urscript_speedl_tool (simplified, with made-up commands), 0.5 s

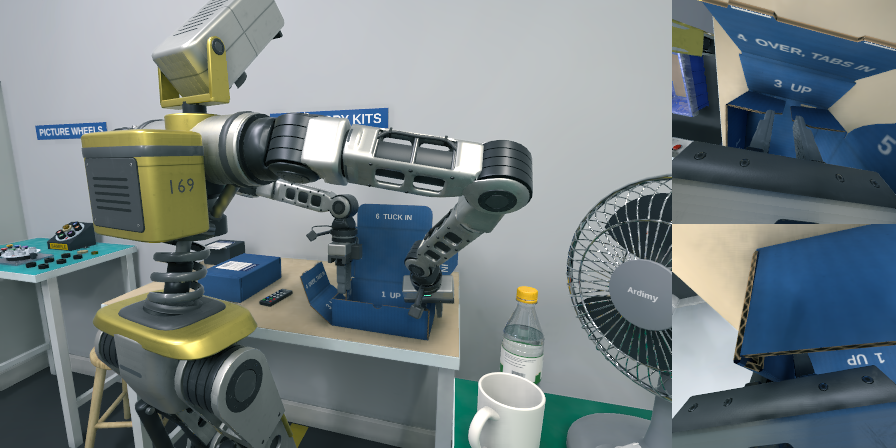R 234 386 854, 27 81 53, -94 10 32, 21. L 17 339 908, -1 100 -7, 35 7 93, 28. Base. Camera 415, 0 19 98, 100 1 0

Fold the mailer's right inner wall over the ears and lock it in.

right: speedl(in_tool([-0.013, 0.018, -0.018, -0.20, 0.00, 0.13]), a=5)
right: rq_move(207)
left: speedl(in_tool([0.000, 0.000, 0.000, 0.00, 0.00, 0.00]), a=5)
left: rq_move(188)
set_base([0.000, 0.000, 0.000])
